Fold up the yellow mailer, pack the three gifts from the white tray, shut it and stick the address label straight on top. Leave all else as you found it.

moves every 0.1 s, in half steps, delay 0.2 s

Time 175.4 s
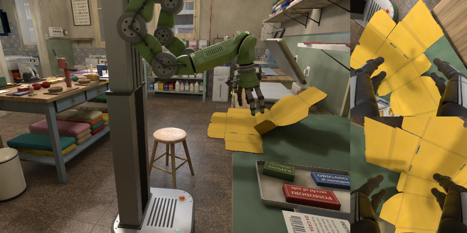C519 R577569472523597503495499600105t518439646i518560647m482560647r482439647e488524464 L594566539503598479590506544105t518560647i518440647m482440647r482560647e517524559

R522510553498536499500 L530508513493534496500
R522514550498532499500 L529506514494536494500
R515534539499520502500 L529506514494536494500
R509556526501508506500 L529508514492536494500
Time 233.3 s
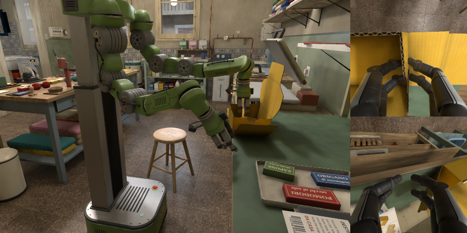C519 R548589432556576532507457590022t518479646i518517646m482516645r482449647e458558464 L587595528505600496520503598000t519503645i518490639m482493639r482507640e513537561

R577492489516492527500i500501500m500502501r500512500
R562492491512494522500r500512500
R544492496509496516500r500512500
R534494496507496512500r500512500
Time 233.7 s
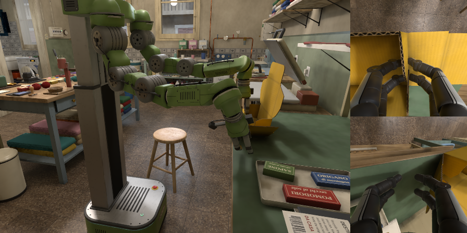C519 R561589429541580544510448585025t518479647i518520647m482520646r482460647e474545453 L587595527505600496520503598000t519503645i518490639m482493639r482507640e513537561

R534496496507496512500r500512500
R531494497505498511500t500504499i500496498m500495498r500505499
R517494499503500507500t500513495i500483493m500482493r500515495
R503496502499500502500t500499500i500501500m500501500r500505500
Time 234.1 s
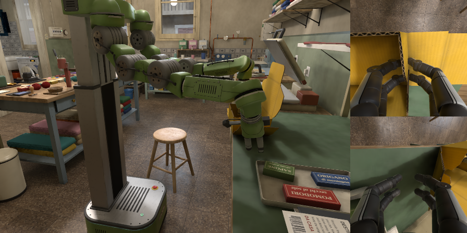C519 R569588427530581551513444582024t518480647i518520646m482520647r482474647e490526444 L587595528505600496520503598000t519503645i518490639m482493639r482507640e513537561

hold
hold
Rt500498501
hold
